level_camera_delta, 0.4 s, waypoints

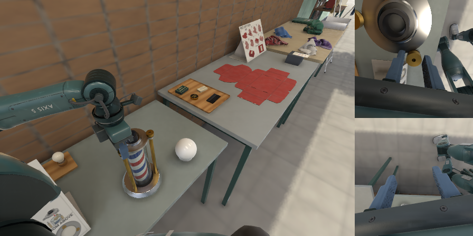R 401 241 77, 0 100 -1, -46 -1 -89, 64. L -162 392 305, 0 100 -1, 63 -1 -77, 32. Base. Head 22 41. Camera 672, 0 66 75, 100 0 0

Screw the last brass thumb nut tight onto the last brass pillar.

R500500500 L501497500500440500500 B500500500
